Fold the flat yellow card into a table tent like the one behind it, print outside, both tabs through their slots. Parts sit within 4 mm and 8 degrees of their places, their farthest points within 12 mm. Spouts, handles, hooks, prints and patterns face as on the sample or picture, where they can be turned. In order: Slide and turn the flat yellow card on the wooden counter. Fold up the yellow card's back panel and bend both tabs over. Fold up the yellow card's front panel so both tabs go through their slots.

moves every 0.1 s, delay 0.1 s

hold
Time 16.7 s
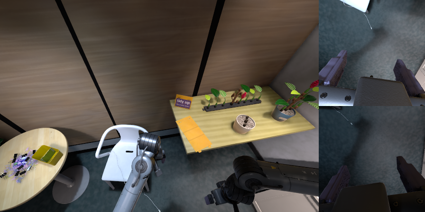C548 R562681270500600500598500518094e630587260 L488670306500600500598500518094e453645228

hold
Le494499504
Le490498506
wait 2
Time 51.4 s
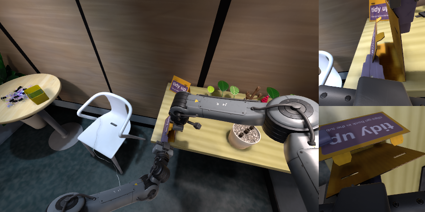C548 R524659354511593536521462590000e575564296 L505666345514518597589540479000e428625253

R495501501
hold
hold
R499501500 L501501500500500501500
L501502500
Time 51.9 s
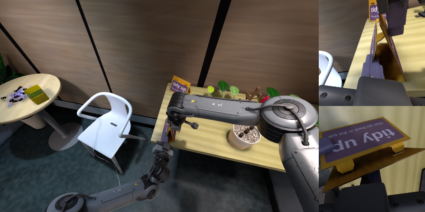C548 R522659354511593536521462590000e572565297 L505666345514518597589540479000e428624253

hold
R500501500
hold
hold
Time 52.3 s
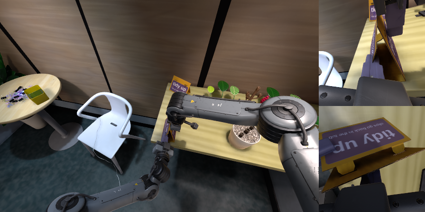C548 R522660354511593536521462590000e572565297 L506666345514518597589541479000e428624253

R498501500
R497502500
R496502500
R495502501 L500501499500500499500
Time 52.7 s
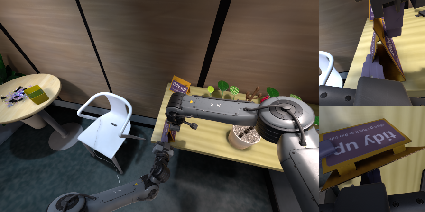C548 R521660354511593536521462590000e571565297 L506666345514518597589541479000e428624253

R494502501
R495502501
R496502500
hold
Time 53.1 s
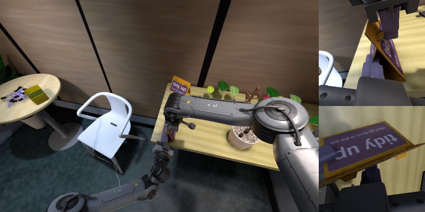C548 R519661355512593536521462590000e569566297 L505666345513518597589540480000e428625253

hold
hold
R505498498501500500500 L501500499500501500516
R514495496502500500500 L501499499e498496502
R523491495503500500500
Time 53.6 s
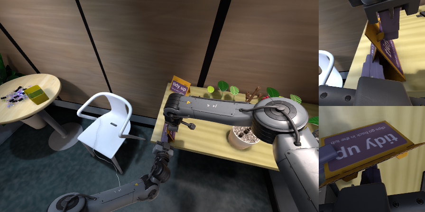C548 R520661355512592537521462590000e570566297 L505666345513519597589540480000e428625253

R527488494505499500540
R526487492505499499540e529487493
R524486491505500499540 L500500499
R522484489505500499540 L498499493
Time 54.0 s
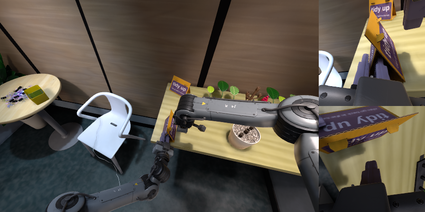C548 R530656352512590543520456587000e582562295 L506665345514518597589540480016e428624254

R521483486504500499540 L496500486
R519482484504500499540 L494501475
R517481482505500500540 L492501467500500500534e488501495
R516480480505500499540 L491501462e489501495
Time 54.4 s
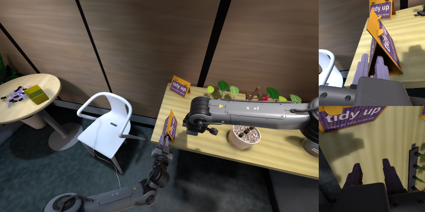C548 R540648346513586549520449584049e594557290 L504665338514519597589540479016e425625253

R515479480504500499530 L491500462e491504493
R511483483503500499500 L494500471
R507487487503500499500e506487494 L496500481
R503493494e501489497 L498500491e498506493
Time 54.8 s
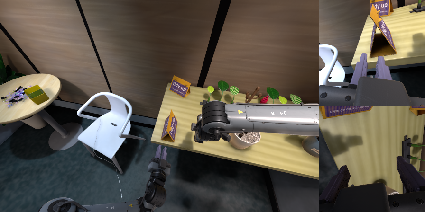C548 R546640337513583555519444580093e602553286 L500666323514519597589540479027e421626250

hold
hold
hold
hold
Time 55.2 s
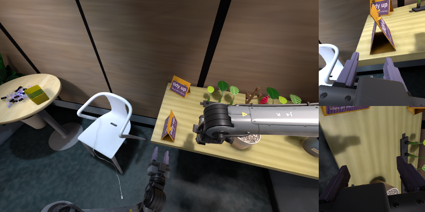C548 R547638336514582556519442579093e602550285 L500666320514519597589540479050e420628248

hold
hold
hold
L500500499
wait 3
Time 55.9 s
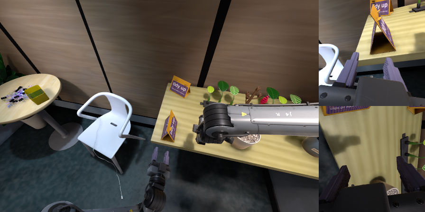C548 R547638336514582556519442579093e602550285 L500666320514518597589540479050e420628248

hold
hold
hold
hold
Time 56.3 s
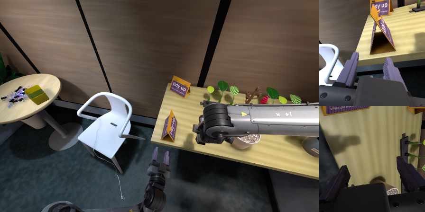C548 R547638336514582556519442579093e602550285 L500666320514518597589540479050e420628248

hold
hold
hold
hold
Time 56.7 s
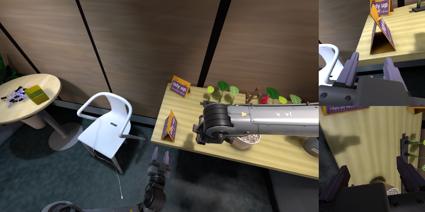C548 R547638336514582556519442579093e602550285 L500666320514518597589540479050e420628248

done
